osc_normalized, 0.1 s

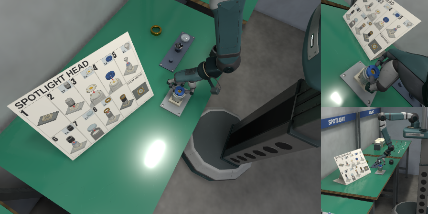R 390 147 82, -1 15 -99, 99 17 2, 23, tips 16 21 107, 17 72 108, 6 44 65. Camera 345 534 757, 11 -39 -92, -89 -45 8

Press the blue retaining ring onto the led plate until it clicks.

[0.000, 0.000, 0.000, 0.000, 0.000, 0.000, 0.43, -0.013, -0.019, 0.000, 0.000, 0.013, 0.001, 0.000, 0.000, 0.000]
